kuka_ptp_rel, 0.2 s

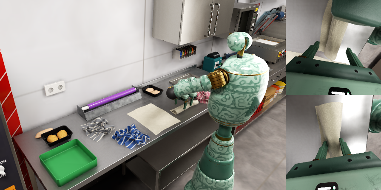R joints 37 10 -59 85 77 -119 8, 390 -36 39, -2 1 -100, -100 0 2, 39. L joints 58 25 -87 96 87 -98 12, 392 82 61, 4 -1 -100, -100 1 -4, 87. Torso joints 550. Base. Camera -657 1504 1105, 64 -60 -48, -67 -74 3

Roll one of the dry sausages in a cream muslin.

R: PTP_REL {A1 1.83, A2 -1.71, A3 1.28, A4 -5.67, A5 6.51, A6 -2.72, A7 -1.06}
R: GRIP(36.0)
L: PTP_REL {A1 -1.34, A2 1.30, A3 -1.72, A4 5.45, A5 -9.63, A6 0.58, A7 5.29}
